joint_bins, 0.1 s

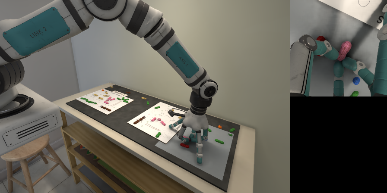R joints 43 54 79 1 49 -11, 515 -422 15, -2 4 -100, 83 -55 -4, 12, tips 0 -14 133, 105 -34 136, 8 12 133, -7 10 131, -104 -34 136. Torso joints 669. Base. Camera -5 -543 453, 74 52 -43, 58 -81 3

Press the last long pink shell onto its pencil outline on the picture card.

124 124 130 127 131 127 14 128 128 128 128 128 128 128 128 128 128 128 128 128 128 128 128 128 128 128
